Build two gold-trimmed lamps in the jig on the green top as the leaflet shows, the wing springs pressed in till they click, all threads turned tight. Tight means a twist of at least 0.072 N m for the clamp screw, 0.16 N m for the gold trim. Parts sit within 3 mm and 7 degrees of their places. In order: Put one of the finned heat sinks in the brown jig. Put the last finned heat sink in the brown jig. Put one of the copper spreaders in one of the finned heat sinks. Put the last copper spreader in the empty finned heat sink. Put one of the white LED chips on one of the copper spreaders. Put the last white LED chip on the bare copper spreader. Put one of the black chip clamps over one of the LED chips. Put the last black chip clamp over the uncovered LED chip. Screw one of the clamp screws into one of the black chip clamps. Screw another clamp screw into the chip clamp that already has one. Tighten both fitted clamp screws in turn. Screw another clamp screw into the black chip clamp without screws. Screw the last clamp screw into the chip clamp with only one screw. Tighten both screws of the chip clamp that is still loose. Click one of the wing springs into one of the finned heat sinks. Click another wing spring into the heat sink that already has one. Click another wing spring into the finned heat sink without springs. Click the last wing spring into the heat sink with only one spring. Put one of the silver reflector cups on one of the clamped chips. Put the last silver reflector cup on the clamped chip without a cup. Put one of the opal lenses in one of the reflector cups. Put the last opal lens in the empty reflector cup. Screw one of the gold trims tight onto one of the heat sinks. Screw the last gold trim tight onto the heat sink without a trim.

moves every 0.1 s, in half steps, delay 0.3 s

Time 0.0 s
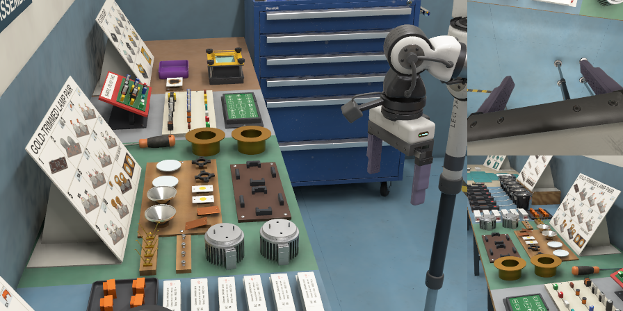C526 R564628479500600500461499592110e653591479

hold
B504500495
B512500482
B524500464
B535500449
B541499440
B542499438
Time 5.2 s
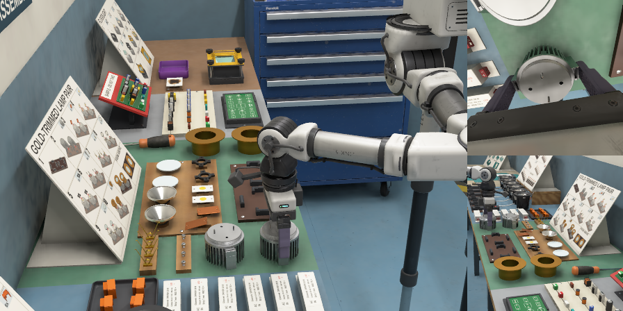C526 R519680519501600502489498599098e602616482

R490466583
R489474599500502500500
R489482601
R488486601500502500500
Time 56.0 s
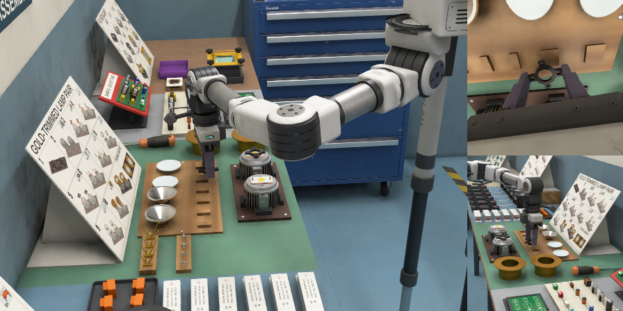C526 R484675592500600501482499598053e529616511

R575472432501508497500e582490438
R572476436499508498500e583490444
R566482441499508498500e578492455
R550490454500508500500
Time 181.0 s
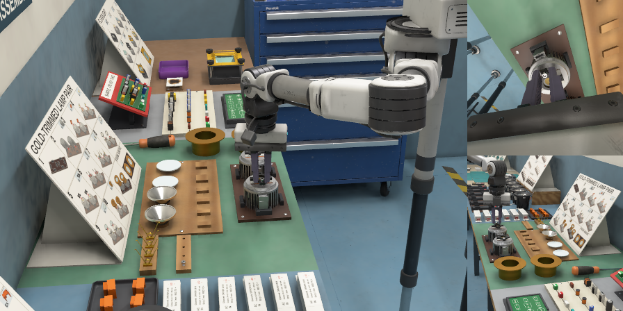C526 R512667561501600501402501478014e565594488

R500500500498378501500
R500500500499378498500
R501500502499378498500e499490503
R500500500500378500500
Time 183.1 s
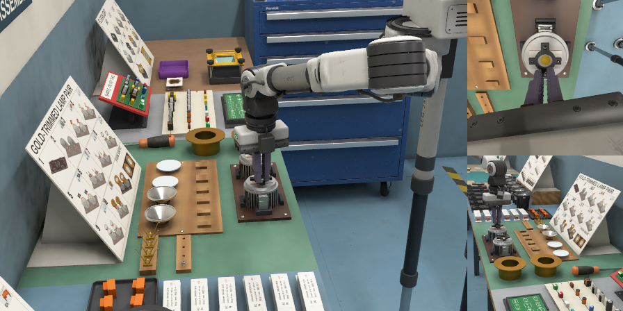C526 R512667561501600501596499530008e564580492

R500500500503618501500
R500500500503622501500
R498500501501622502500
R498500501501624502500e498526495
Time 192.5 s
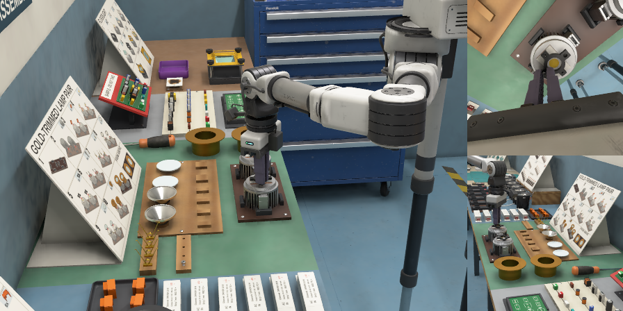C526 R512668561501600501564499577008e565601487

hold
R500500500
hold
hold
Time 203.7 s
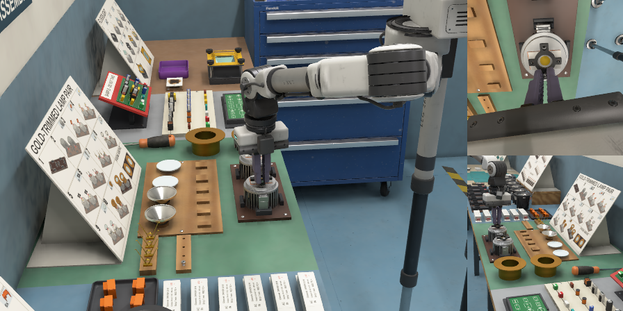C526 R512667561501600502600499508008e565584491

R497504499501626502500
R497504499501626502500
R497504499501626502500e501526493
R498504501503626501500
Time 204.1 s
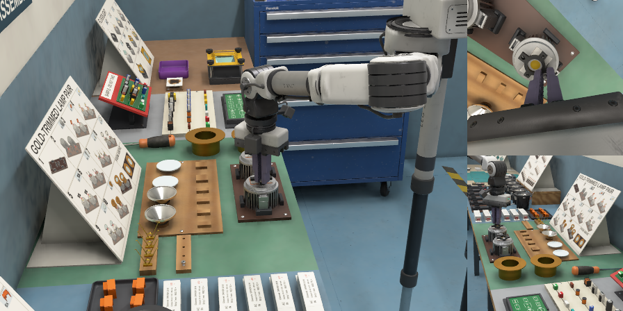C526 R512667561501600501569500428008e565588490

R498504501503626501500
R498504501501626502500
R498504501501626502500
R498504501502626499500
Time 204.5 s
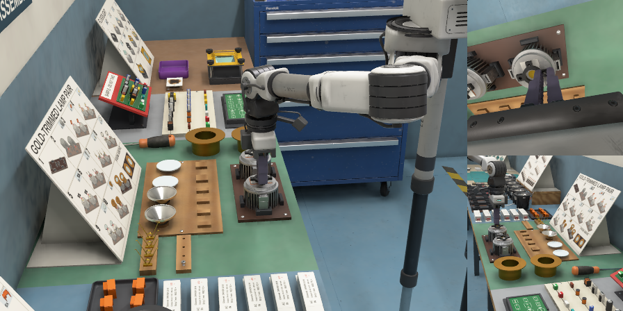C526 R512668561501600501487501401008e565592488

R498504501502626499500
R498504501503626501500
R499504503503626501500
R499506503500626500500e495520498
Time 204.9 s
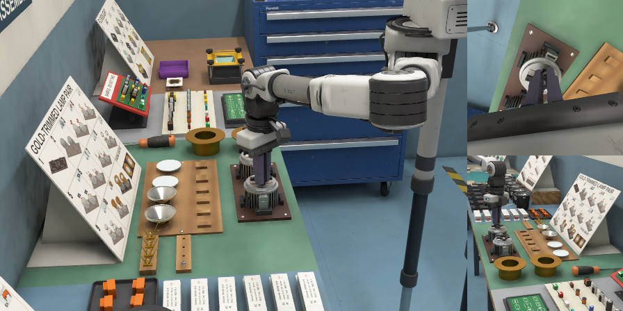C526 R512668561501600501409501458008e565594488

R499506503500626500500
R499506503502626499500
R499506503502626499500
R501506502503626501500
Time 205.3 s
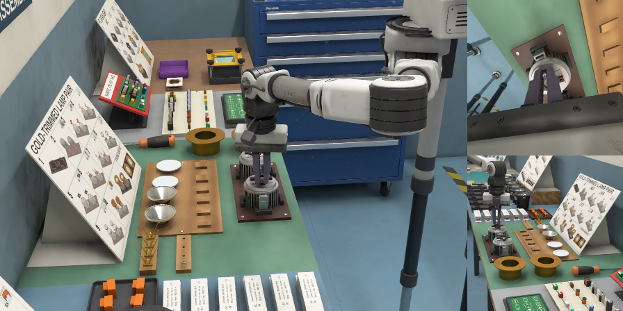C526 R512668560501600500411500545008e565597488

R501506502503628501500
R501506502502626499500
R501506502500626500500e497516499
R501506502500626500500
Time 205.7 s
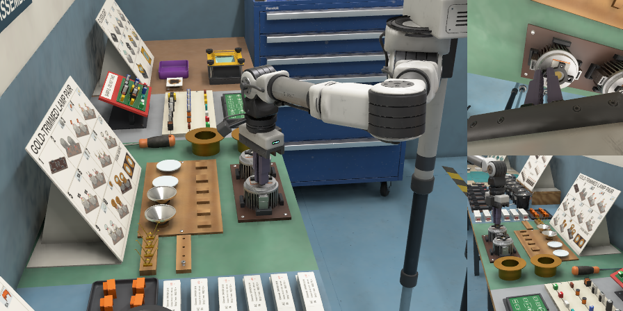C526 R512668561500600501469499595008e565598487

R500506500502618499510
R500506500502576499506
R500506500500532500500
hold
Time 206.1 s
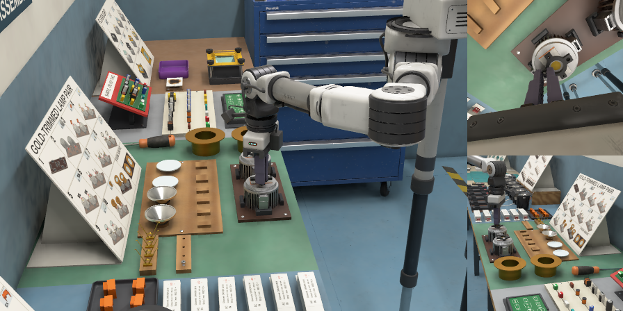C526 R512668561500600501554499584008e565600487

hold
hold
hold
hold
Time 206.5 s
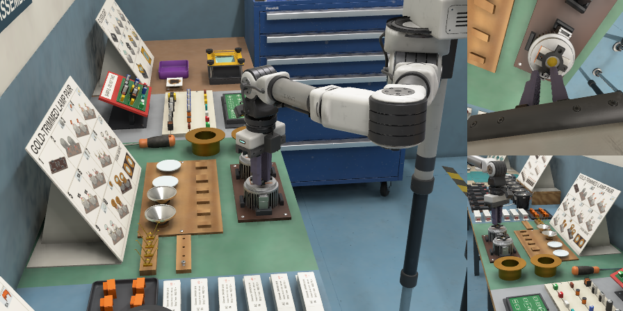C526 R512668561501600501572499569014e565600487

hold
R496486495500488500500
R489470485499476498500
R470474461498472501500
R451494434500472500506
R441510419500470500500
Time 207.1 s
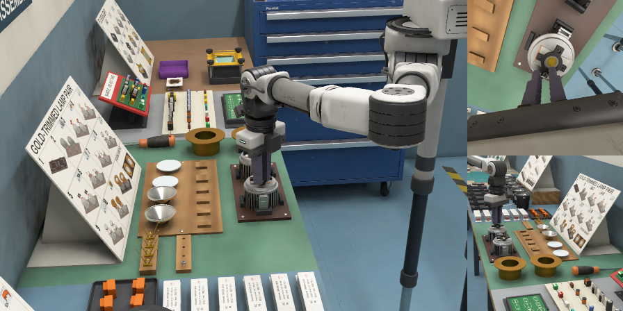C526 R511666560501600501568499574014e566599487

R438516418500470500500
R438518418498472501500
R437518416498472501500
R437520416498472501500
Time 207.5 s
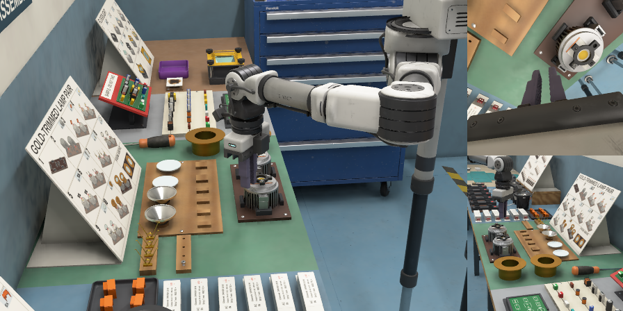C526 R501665546501600501550498586014e569599486

R438522418500470500500
R438524418500470500500
R439526420498472501500
R440526424498472501500
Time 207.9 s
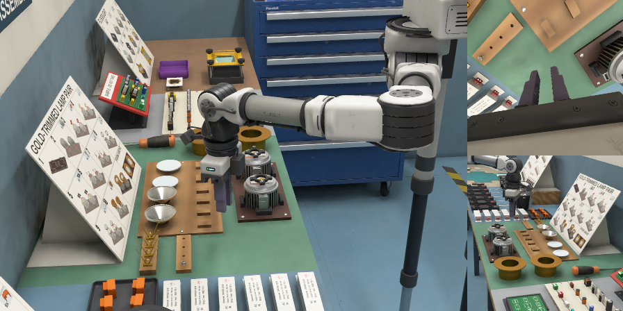C526 R488669529501600501531499595020e567602486

R446526432498470501500
R460522448498470501500
R475518467498474501500
R486510484498484501500
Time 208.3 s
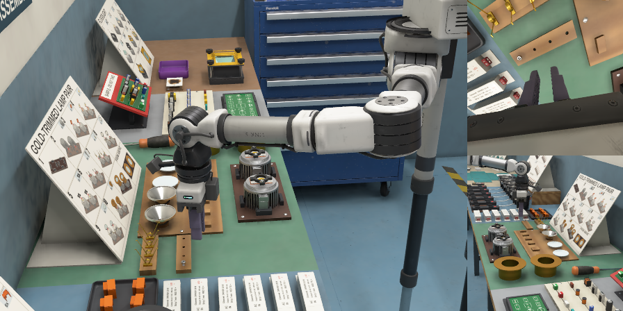C526 R474675510502600501507499600020e561606488

hold
hold
hold
hold
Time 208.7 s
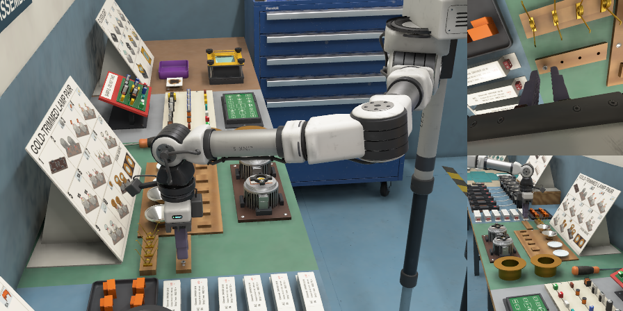C526 R471677506501600501494499600020e559607489

R501520502
R503538501
R502532499
R499512498
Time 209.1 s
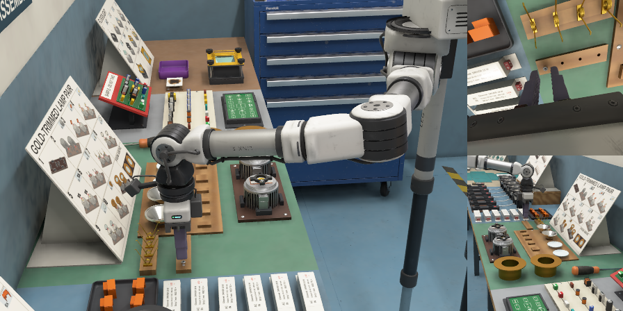C526 R471679506501600500494500600020e559608489

R500502500
hold
R500500500500498500480
R500500500
hold
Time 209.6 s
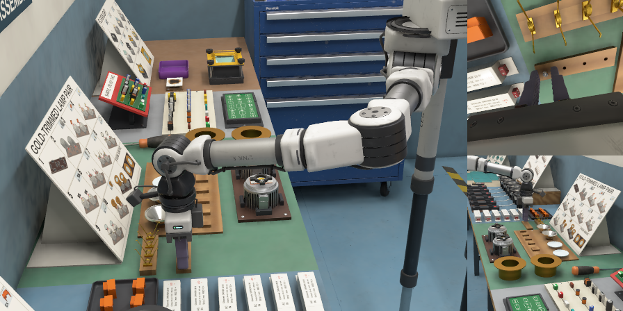C526 R471683506501600500495500600020e558610489

hold
hold
hold
hold
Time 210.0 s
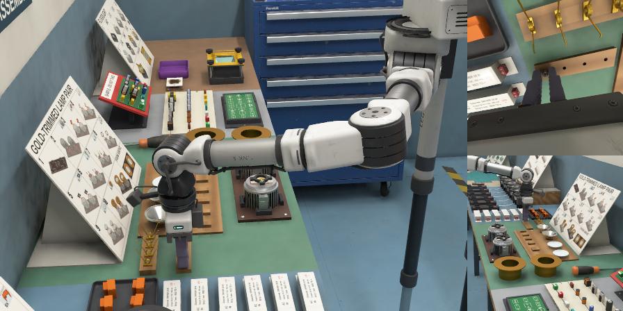C526 R471683506501600500494500600008e558610489

hold
R500486500
R501472502500494500500
R505466507500456500500
R509470516498414501500e507488497
R518472531498392501500
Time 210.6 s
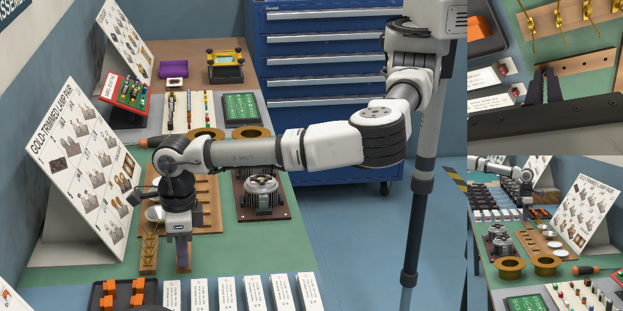C526 R471680506501600500492500600008e559608489

R527472543500388500500
R533474551500388500500
R536476558499388498500
R537480560499388498500
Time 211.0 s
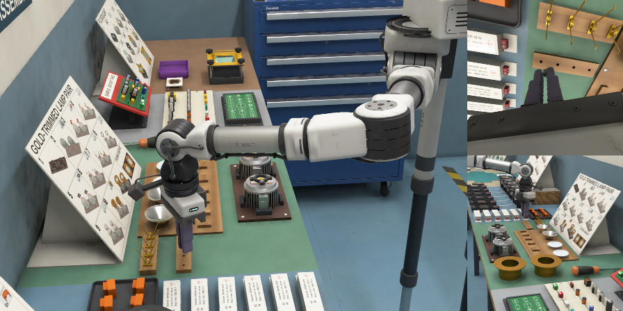C526 R474675511500600500437500578008e562605488

R537480560500388500500
R538482562500388500500
R538484562500388500500
R540486561499388498500
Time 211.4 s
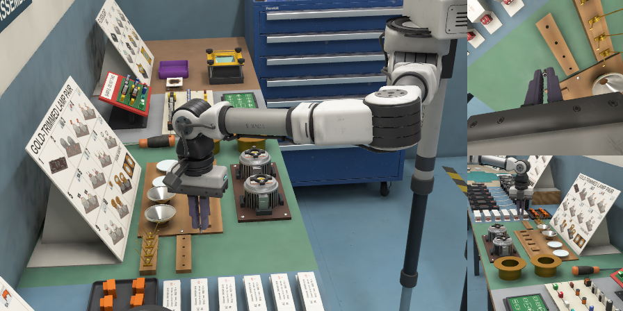C526 R481670523501600500400501507008e564600487

R540486561499388498500e503482501
R539488564500388500500e501482502
R538488562500388500500
R538488562500388500500
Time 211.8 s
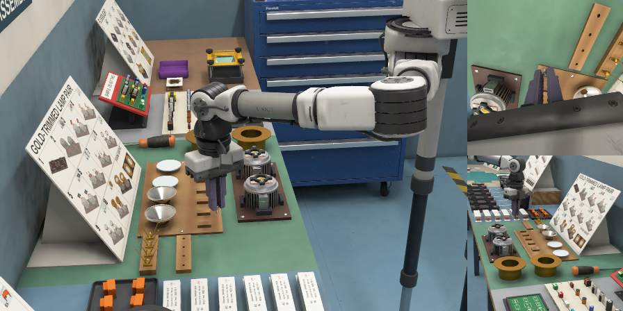C526 R491666537501600500433501425008e565594488

R538488562499388498500
R539490564499388498500
R540492561499388498500
R540492561500388500500
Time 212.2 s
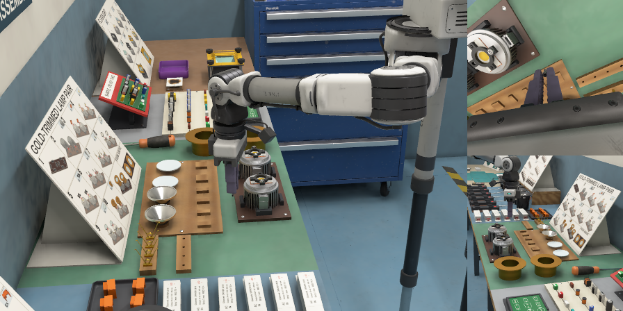C526 R498664549501600501498501400008e564588490

R537494560500388500500e481474517
R532496554500388500500e480502509
R526498543499388498500e478504510
R520500531499388498500e484486514
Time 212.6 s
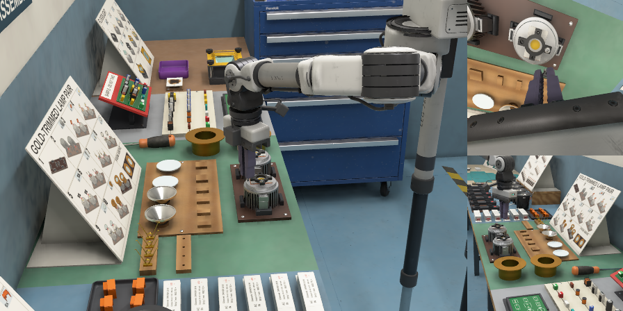C526 R507662564501600501578500438008e560581493

R513502520497394499500e489474514
R507504512500432500500
hold
hold
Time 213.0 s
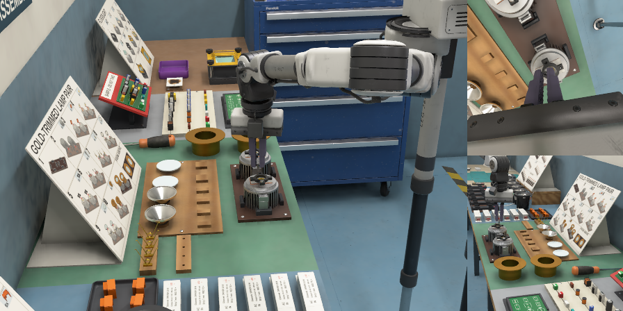C526 R511662571501600501599499513008e557579496

R499500498500500500500
hold
hold
R500504500500502500500
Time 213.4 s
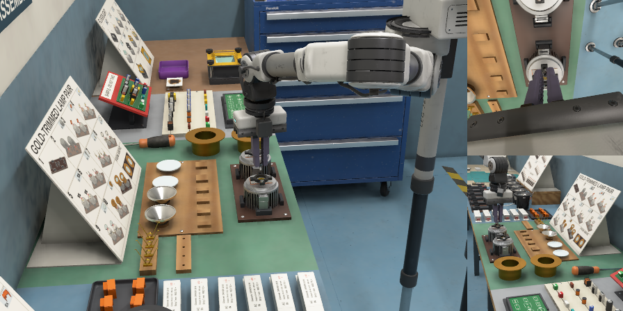C526 R512662571501600501597499524008e557579496

R498510501500504500500
R498512501
R498512501
R500512500
R500514500
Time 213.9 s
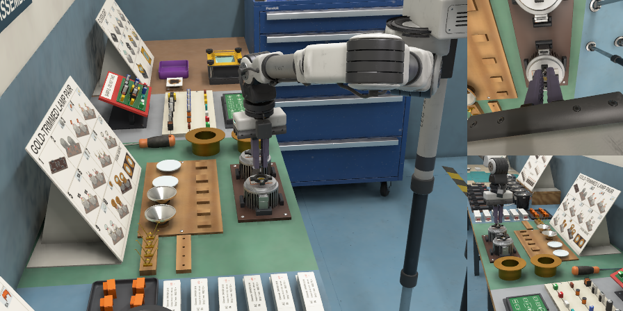C526 R511664571501600501598499522008e556580496

R500512500
R500508500
R500504500
hold
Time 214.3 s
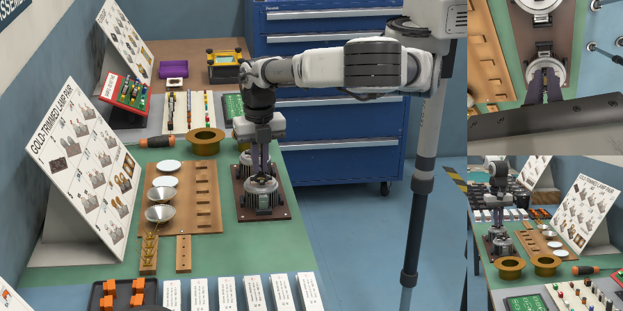C526 R511667571501600501598499522008e555581496

hold
R499504498500546500500
R499504498500594500500
R499504498500614500500
R499504498500614500500
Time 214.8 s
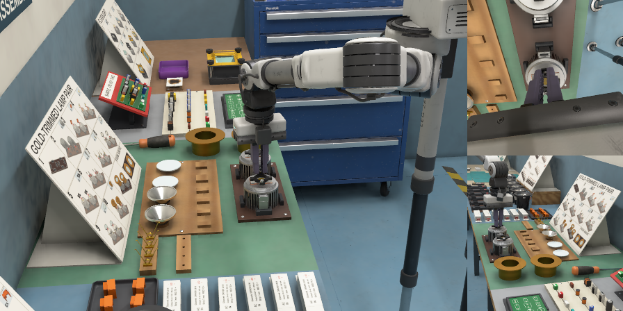C526 R511667571500600501598499519008e555581496

R499504498501614502500
R499504498501616502500e501526493
R499504498500616500500
R499504498500616500500
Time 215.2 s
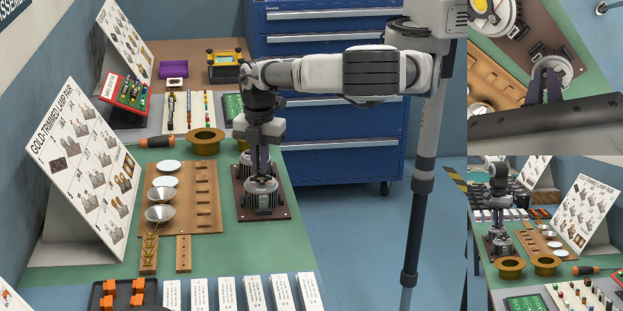C526 R511667571501600501582500442008e555585495

R500504500500616500500
R498502501500616500500
R498502501502616499500
R500502500503616501500
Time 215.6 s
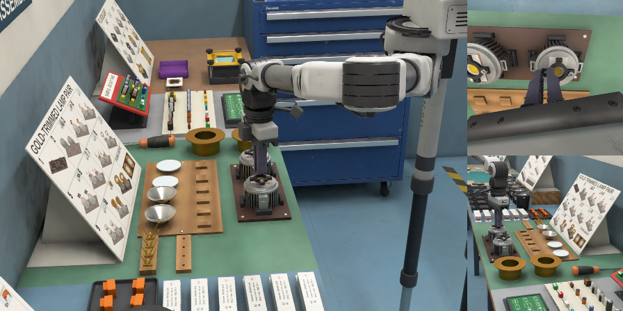C526 R511667571500600501512501401008e555589494

R500502500503616501500
R498502501500616500500e498522495
R498502501500614500500
R500502500503614501500
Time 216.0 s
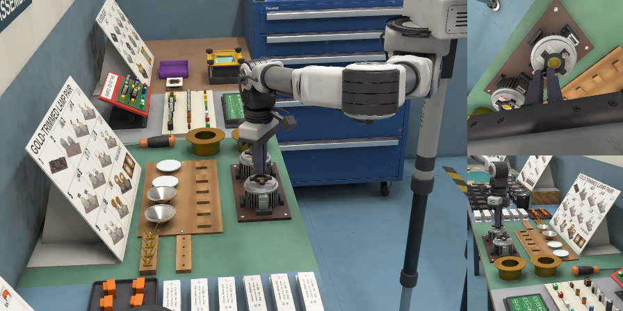C526 R511667571500600501434501425008e555592493

R500502500503616501500
R500502500500616500500
R500502500500614500500
R500502500500614500500
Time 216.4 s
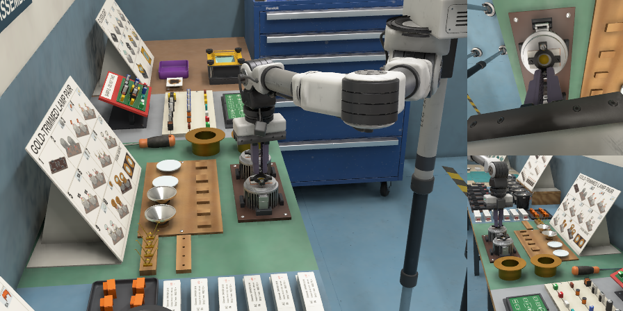C526 R511667571500600501400500499008e555595492

R500502500502616499500
R500502500500616500500
R500502500500614500500e500520496
R500502500500614500500
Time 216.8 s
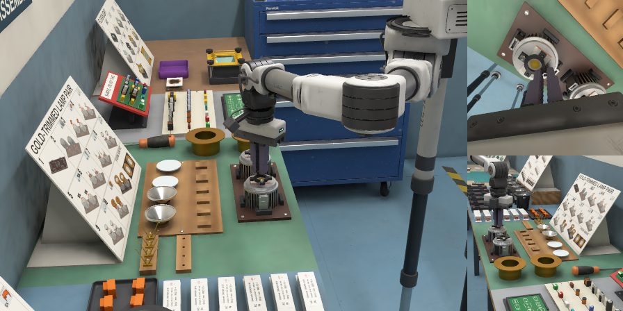C526 R511667571501600501440500580008e555597492

R500502500502614499500
R500502500503616501500
R500502500501616502500
R500502500500608500510
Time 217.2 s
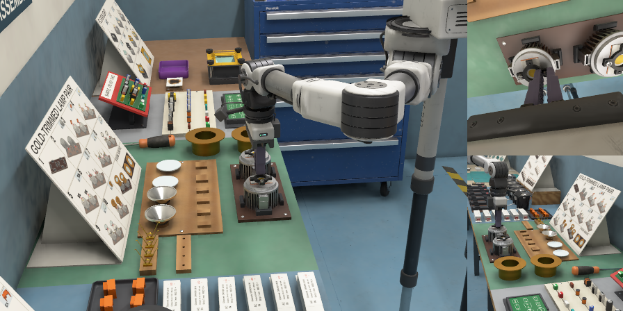C526 R511667571501600501519499598008e555600492

R500502500500568500506
hold
hold
R500500500500500500500
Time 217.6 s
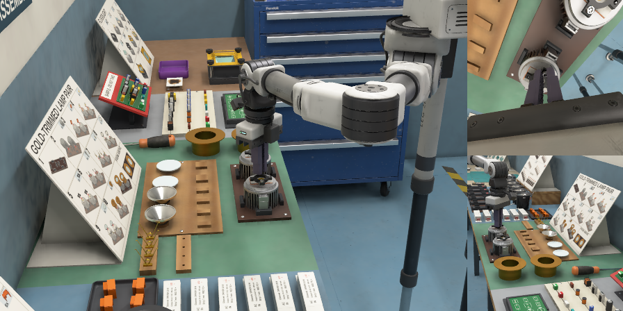C526 R511667571501600501579499562013e555600492

hold
hold
hold
hold
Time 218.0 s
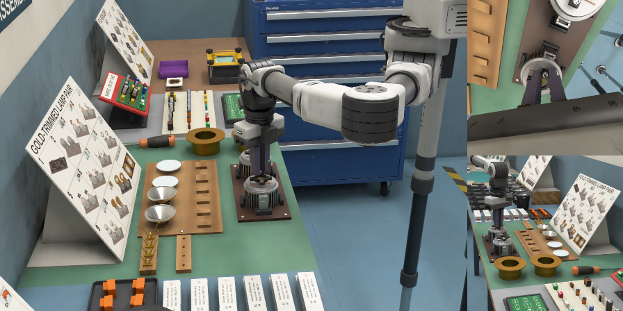C526 R511667571500600501580499561014e555601491

R500500500500450500500
R500500500500400500500
R500500500499380498500
R500500500499378498500
R500500500500378500500
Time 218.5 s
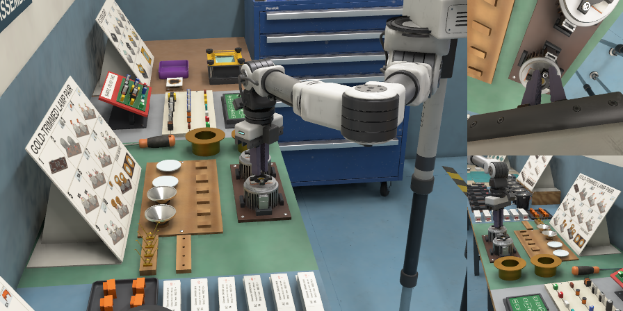C526 R511667571500600501554499584014e555600491

R500500500500378500500e504494498
R499500498499378498500
R499500498499376498500
R500500500500376500500
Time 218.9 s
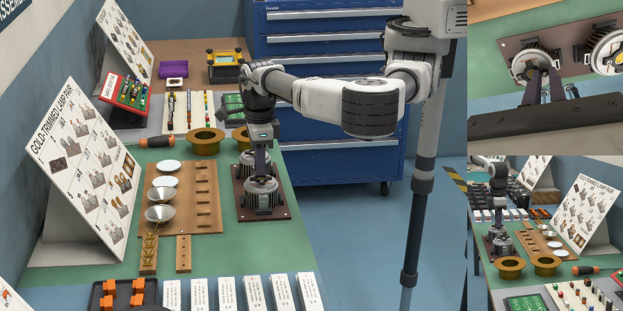C526 R511667571500600501469499595014e555598492

R501500502500378500500e499494503
R500500500499378498500
R500500500499378498500
R500500500500378500500
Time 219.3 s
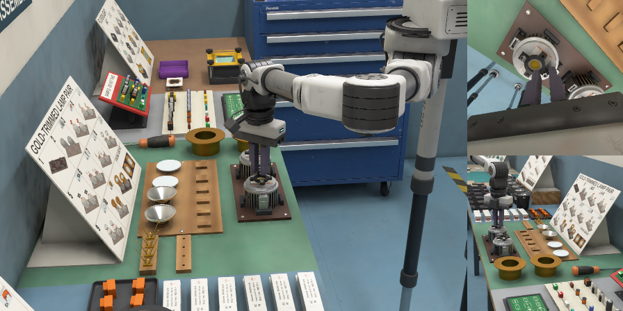C526 R511667571500600501406500535014e555596492

R500500500498378501500
R500500500499378498500
R500500500499378498500e499492503
R500500500500378500500
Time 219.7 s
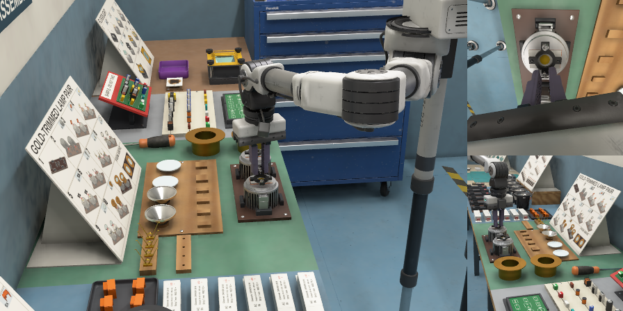C526 R511667571500600501420501440014e555593493

R500500500498378501500
R502500499497378499500
R500500500499378498500
R500500500500378500500
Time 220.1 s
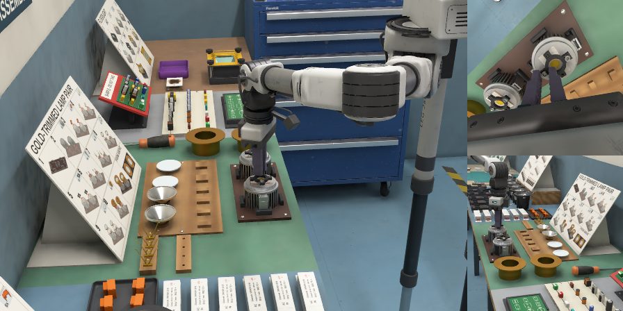C526 R511667571500600501486501401014e555590493

R500500500500376500500
R500500500500376500500e502486504
R500500500497378499500
R500500500499378498500
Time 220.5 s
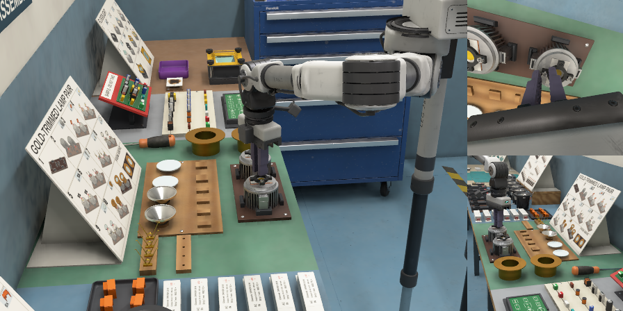C526 R511667571501600501568500427014e555586494

R500500500499386498486
R500500500500428500500
R500500500500472500500
hold
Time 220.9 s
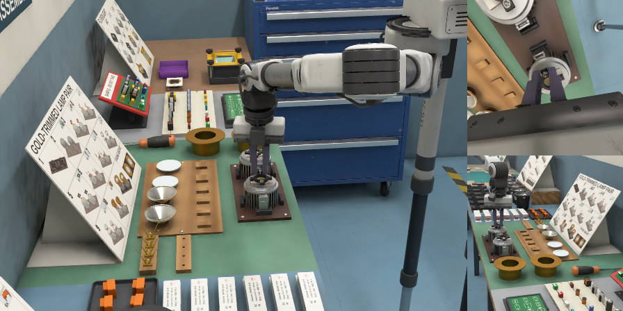C526 R511667571501600501600499506014e555582496

hold
hold
hold
hold
